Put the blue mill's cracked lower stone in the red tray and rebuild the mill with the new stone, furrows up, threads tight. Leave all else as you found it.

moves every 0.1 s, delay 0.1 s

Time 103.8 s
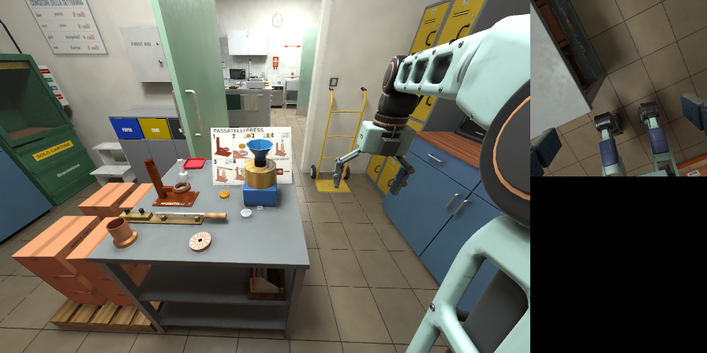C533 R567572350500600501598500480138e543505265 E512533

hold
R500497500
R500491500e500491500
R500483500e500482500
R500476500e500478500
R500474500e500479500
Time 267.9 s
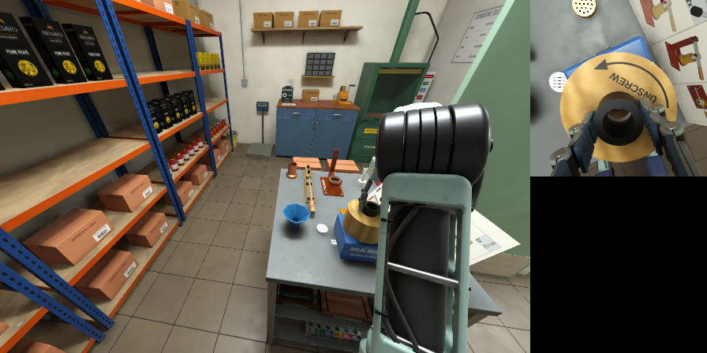C533 R594607370499600501593501463052e546520299 E512533

R500502500499551499500e487506509
R500502500499551499500
R500502500499551499500
R501502499499551499500
R501502499498551499500
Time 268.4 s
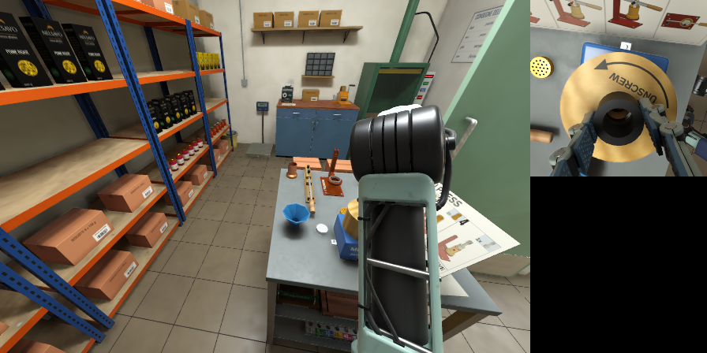C533 R594607370499600501523501403052e540522303 E512533

R501502499498550499500
R501502500498551499500
R501502500498551500500e487512513
R501502499498550500500
R501501499499551500500
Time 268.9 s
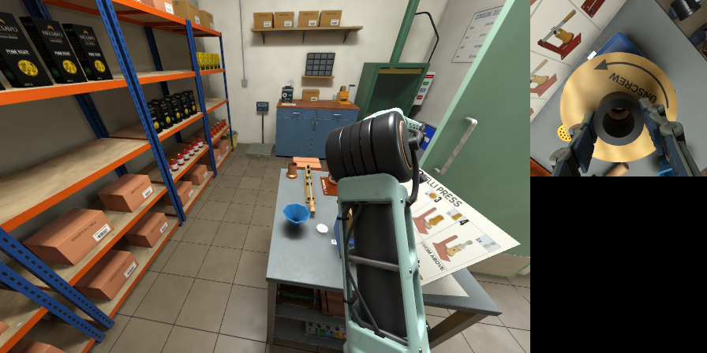C533 R594607370500600501433501426052e534525307 E512533

R501501499499551500500
R501501499499550500500
R501501499499547500500
R501501499499529500500
R501501499499510500500
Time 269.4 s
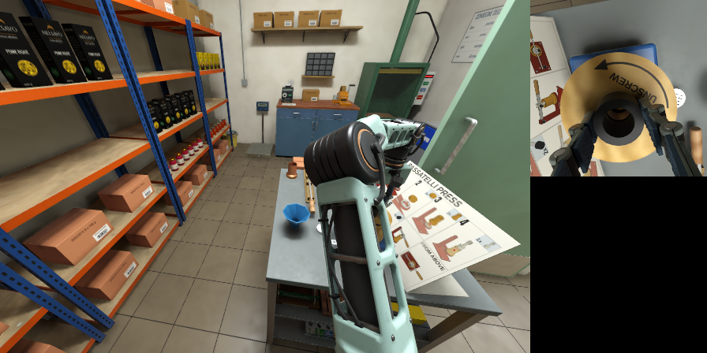C533 R594607370500600501401500511052e529530311 E512533

hold
R501501499499500500500
hold
R501503499499500500511
hold
hold
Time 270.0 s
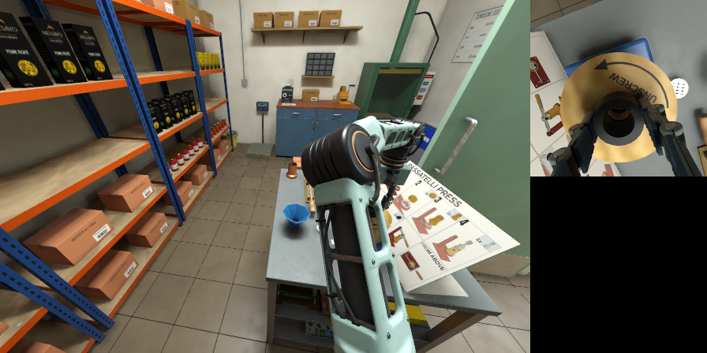C533 R594608370500600501402500520054e528531312 E512533

hold
R500500500500496500500
R500500500500477500500e503498498
R500500500500457501500
R499500500500447501500
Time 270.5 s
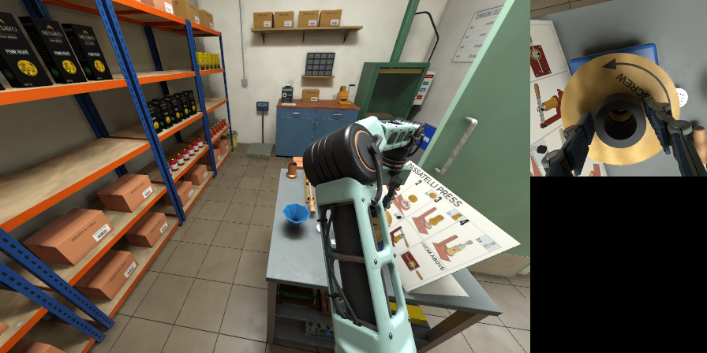C533 R594608370500600500400500497064e529531312 E512533

R500499501500445500500
R500500500500445500500
R500500500500446501500
R500500500500446501500e509493493
R500499500500445500500
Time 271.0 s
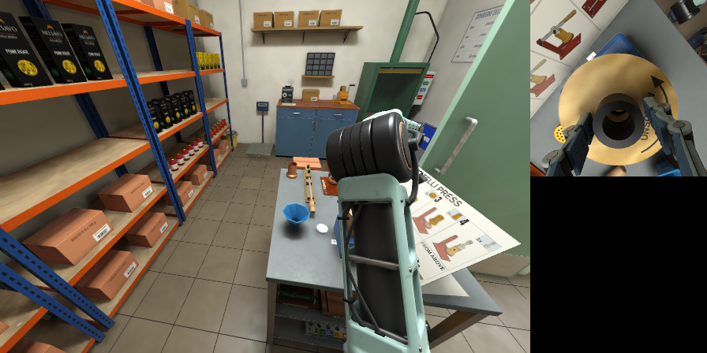C533 R594608370500600500451500413064e535525307 E512533

R499500500500445500500
R500500500500445501500
R501500500500446501500
R500500500500446501500
R499499500500446501500
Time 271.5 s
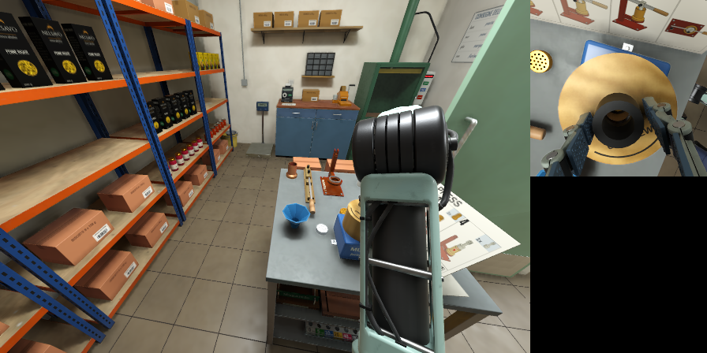C533 R594608370500600500550500413064e541522302 E512533

R500500500500445500500e508497495
R500500500500445500500
R499500500500445501500
R500500500500445501500
R500500500500446501500
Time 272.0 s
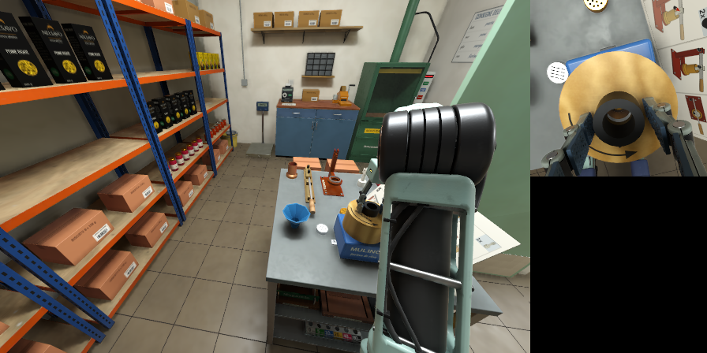C533 R594608370500600500600500497064e546519299 E512533

R500500500500445500500
R500499500500445500500
R500500500500445501500e507498496
R500500501500445501500
R500500500500446501500
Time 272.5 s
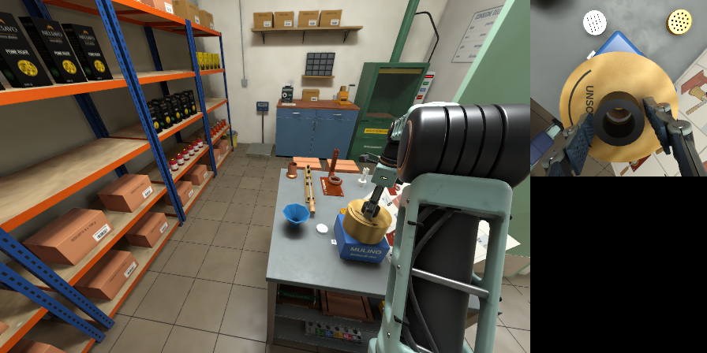C533 R594608370500600500554500584064e552518296 E512533

R500499500500446501500
R500499500501445501500
R500500500501445500500
R500500500500445500500
R500500500500449500500e505500498
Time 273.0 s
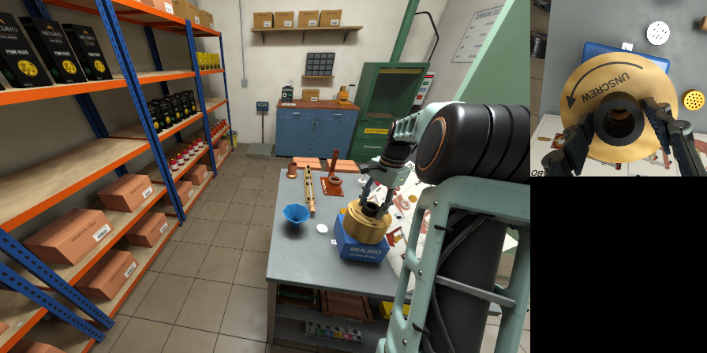C533 R594608370500600500455500589064e557517293 E512533

R500501500500469500500
R499500500500488500500
hold
R501500500500500500460
R501500500500501500460
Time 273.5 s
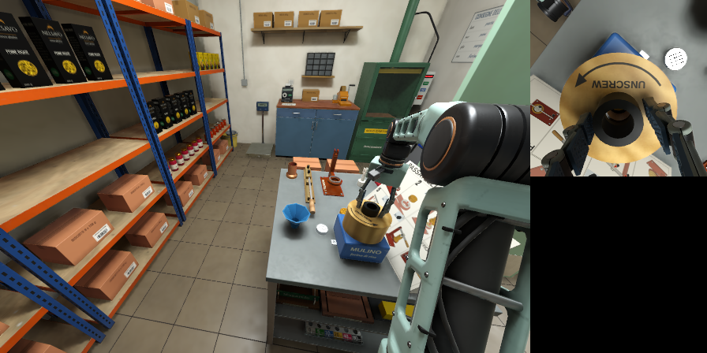C533 R594608370500600500424500566064e558517293 E512533

R500500500500501500460
R500500500500500500460
R500500500500500500490
R500500500500500500490
R500501500500504500490
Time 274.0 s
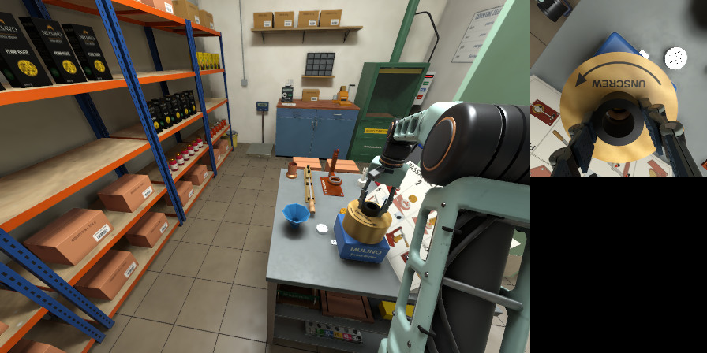C533 R594608370500600500425500566052e558518293 E512533

R500501500500522500500
R500501500500541500500
R500501500500550500500
R499501500500551500500
R499501500500551499500
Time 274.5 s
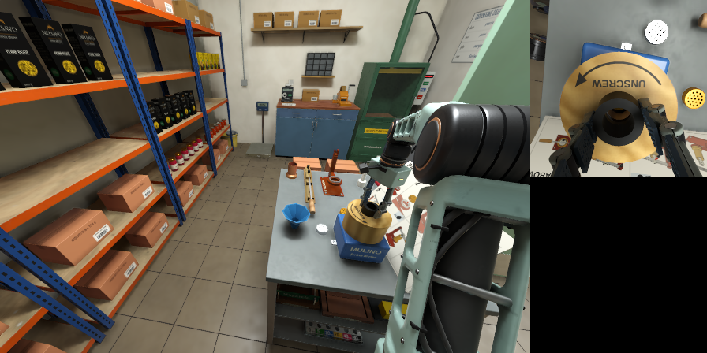C533 R594608370500600500477500597052e556518294 E512533

R499501500500551499500
R500501500500552499500
R500501500500552500500
R500501500500552500500e489503507
R500501500500551499500
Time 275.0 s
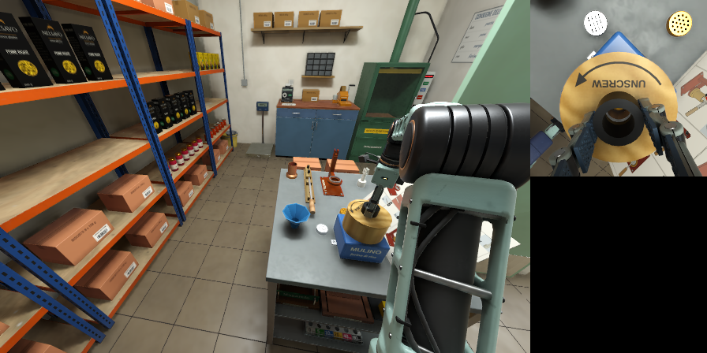C533 R594608370500600500568500573052e552518296 E512533

R500501500499551499500
R500501500499551499500
R500501500500552499500
R500501500500551499500
R500501500500551499500
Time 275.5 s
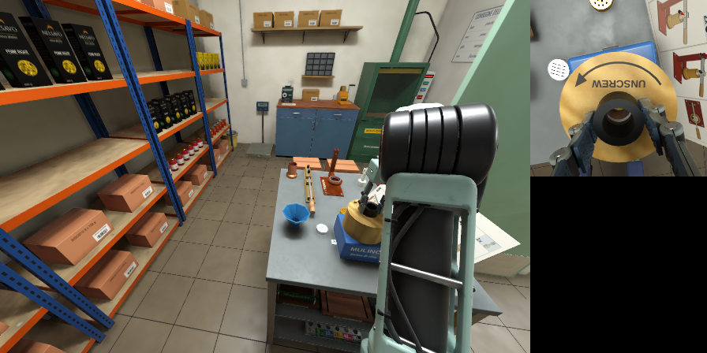C533 R594608370499600500599501483052e547519299 E512533

R500501500500551499500
R500501500499552499500
R500501500499552499500e487505509
R500501500499551499500
R500501500499551499500
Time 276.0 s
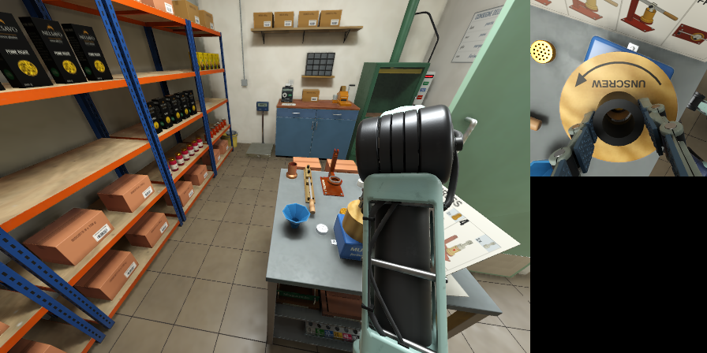C533 R594608370499600501542501409052e542521302 E512533

R500501500499552499500
R500501500498551499500
R500501500498552499500
R500501500498548499500e487511511
R500501500498529499500
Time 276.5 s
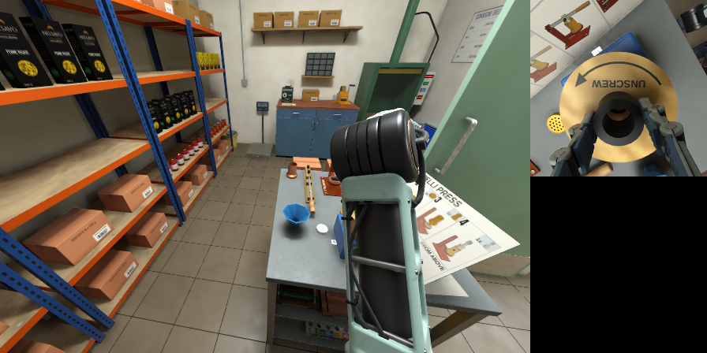C533 R594608370500600501448501415052e536524305 E512533

R500500500499510500500
hold
hold
R500500500499520500500
R500501500499539500500
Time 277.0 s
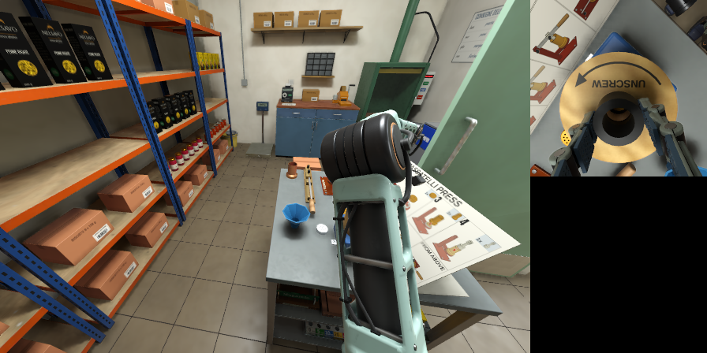C533 R594608370500600501432501427052e534526307 E512533

R500501500499546500500
R500501499499546500500
R500501499500548500500
R500500499500548499490e489511510
R500500500500531499490
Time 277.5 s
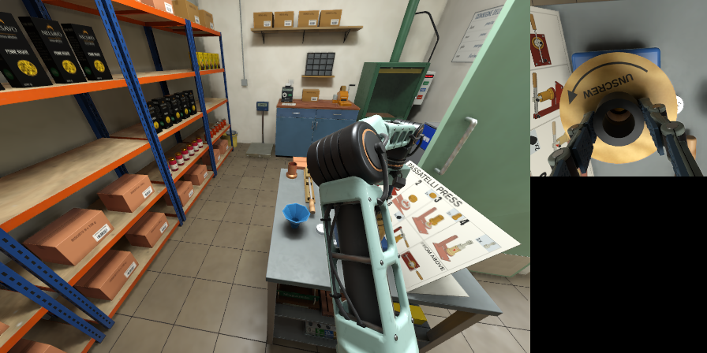C533 R594608370500600500400500501053e530530311 E512533

R500500501500512499490
R500500500501505500490
R500500500500504500490
hold
hold
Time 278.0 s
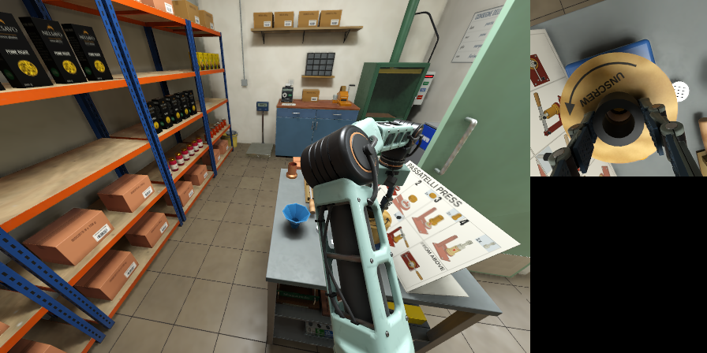C533 R594609370500600500401500517053e528532313 E512533

hold
R500500500500504500519
hold
hold
hold
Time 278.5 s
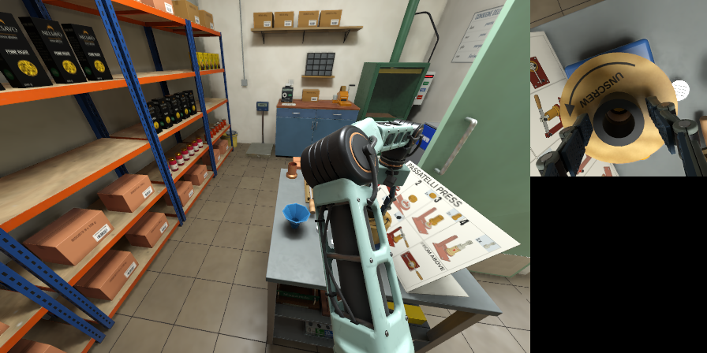C533 R594609370500600500402500519073e528532313 E512533

hold
hold
R500488500
R498475501500499500500
R486469506500496500500
R471472513500494500540
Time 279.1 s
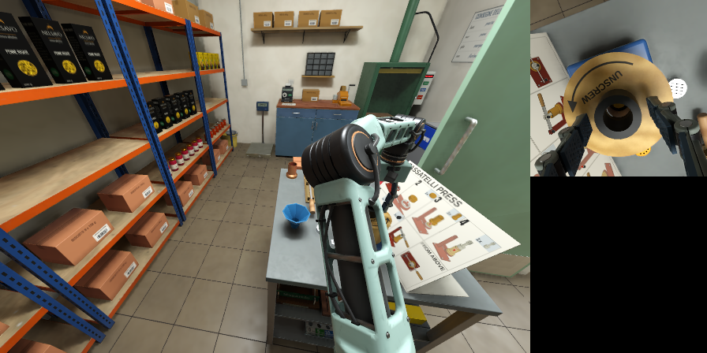C533 R593603370500600500402500519073e528531312 E512533

R458486519500492500540
R452501520500491500540
R450513521500491500540e476506500
R451518521500492500540e476509502
R454521520500492500528e479510503
